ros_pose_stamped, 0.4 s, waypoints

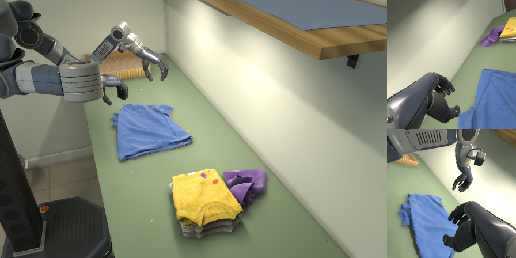R 374 -39 984, 18 11 -98, 84 50 21, 35, tips 15 22 124, 21 72 125, 4 72 125, -13 72 122, -28 74 110. L 563 85 994, 13 -6 -99, -90 41 -14, 35, tips 15 -22 124, 21 -72 125, 4 -72 126, -12 -72 121, -27 -74 110. Base. Camera 359 -1145 1563, 24 79 -56, 96 -28 1
right_pose: {position: {x: 0.3741, y: -0.0389, z: 0.9836}, orientation: {x: 0.491, y: 0.865, z: 0.093, w: 0.051}}
right_gripper: {position: 0.0353}
right_thumb: {thumb_x: 0.0152, thumb_y: 0.0219, thumb_z: 0.1242}
right_index: {index_x: 0.0212, index_y: 0.0720, index_z: 0.1253}
right_middle: {middle_x: 0.0040, middle_y: 0.0722, middle_z: 0.1250}
right_ring: {ring_x: -0.0128, ring_y: 0.0720, ring_z: 0.1221}
right_little: {little_x: -0.0280, little_y: 0.0739, little_z: 0.1096}
left_pose: {position: {x: 0.5633, y: 0.0851, z: 0.9942}, orientation: {x: -0.541, y: 0.838, z: -0.060, w: 0.040}}
left_gripper: {position: 0.0350}
left_thumb: {thumb_x: 0.0150, thumb_y: -0.0218, thumb_z: 0.1241}
left_index: {index_x: 0.0211, index_y: -0.0716, index_z: 0.1251}
left_middle: {middle_x: 0.0043, middle_y: -0.0719, middle_z: 0.1255}
left_ring: {ring_x: -0.0124, ring_y: -0.0725, ring_z: 0.1214}
left_little: {little_x: -0.0274, little_y: -0.0738, little_z: 0.1096}
base: {forward: 0.0000, left: 0.0000, turn_left: 0.000}

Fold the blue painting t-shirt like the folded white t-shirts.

right_pose: {position: {x: 0.3732, y: -0.0326, z: 0.9840}, orientation: {x: 0.491, y: 0.865, z: 0.091, w: 0.052}}
right_gripper: {position: 0.0352}
right_thumb: {thumb_x: 0.0154, thumb_y: 0.0222, thumb_z: 0.1242}
right_index: {index_x: 0.0211, index_y: 0.0713, index_z: 0.1253}
right_middle: {middle_x: 0.0040, middle_y: 0.0723, middle_z: 0.1249}
right_ring: {ring_x: -0.0128, ring_y: 0.0721, ring_z: 0.1221}
right_little: {little_x: -0.0280, little_y: 0.0741, little_z: 0.1096}
left_pose: {position: {x: 0.5628, y: 0.0915, z: 0.9944}, orientation: {x: -0.545, y: 0.835, z: -0.061, w: 0.039}}
left_gripper: {position: 0.0349}
left_thumb: {thumb_x: 0.0150, thumb_y: -0.0213, thumb_z: 0.1242}
left_middle: {middle_x: 0.0043, middle_y: -0.0723, middle_z: 0.1255}
left_little: {little_x: -0.0273, little_y: -0.0739, little_z: 0.1096}
base: {forward: -0.0097, left: 0.0681, turn_left: 0.001}
